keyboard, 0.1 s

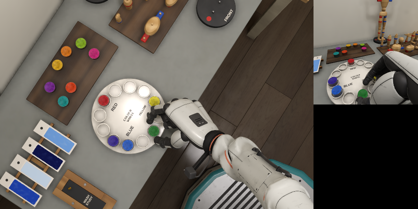R -10 1304 19, -54 82 -18, -35 -2 93, 20, tips 21 37 177, 22 95 178, 9 62 98, -14 58 87, -31 57 77. Base. Camera 1357, 0 100 7, 100 0 0

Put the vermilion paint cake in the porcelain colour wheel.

> a10 r1 w5 q1 middle 0 -1 1 ring 0 -1 1 little 0 0 1
